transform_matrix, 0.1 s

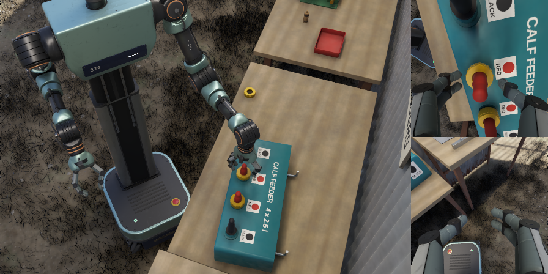R 331 -240 230, 64 -1 -77, -1 -100 0, 42, tips 0 -31 146, 12 29 147, -12 29 147. L 492 315 181, 0 0 -100, 81 58 0, 65, tips 0 42 145, 12 -40 146, -12 -40 146. Base. Camera 1270 -200 1685, -53 24 -81, 45 89 -3
right matrix: 0.766 -0.015 0.643 0.331 -0.013 -1.000 -0.008 -0.240 0.643 -0.002 -0.766 0.230; gripper: 0.042; thumb: 0.000 -0.031 0.146; index: 0.012 0.029 0.147; middle: -0.012 0.029 0.147
left matrix: -0.584 0.811 0.000 0.492 0.811 0.584 -0.003 0.315 -0.002 -0.002 -1.000 0.181; gripper: 0.065; thumb: 0.000 0.042 0.145; index: 0.012 -0.040 0.146; middle: -0.012 -0.040 0.146
base: 0.000 0.000 0.000

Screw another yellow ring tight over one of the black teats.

right matrix: 0.765 -0.015 0.644 0.331 -0.013 -1.000 -0.008 -0.240 0.644 -0.003 -0.765 0.231; index: 0.012 0.029 0.146
left matrix: -0.584 0.811 -0.002 0.492 0.811 0.584 -0.003 0.315 -0.001 -0.003 -1.000 0.197; gripper: 0.066; thumb: 0.000 0.043 0.145; middle: -0.012 -0.041 0.146
